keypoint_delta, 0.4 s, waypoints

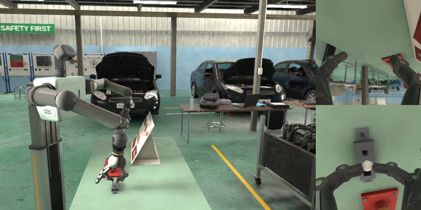R -225 643 1221, -13 99 -2, -99 -13 -10, 13, tips 0 -17 128, 23 89 139, 0 13 130, -23 89 139. L -293 555 1902, -22 84 -50, 86 -7 -50, 73, tips 0 46 145, 23 -99 132, 0 -45 147, -23 -100 132. Base. Camera 684, 0 19 98, 100 0 0

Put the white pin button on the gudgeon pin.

R483451577488498498513501501t500503499i500495503m500495497r500495503 L500500500504500498496501503t500499500i500496496m500500500r500496496 B500500500
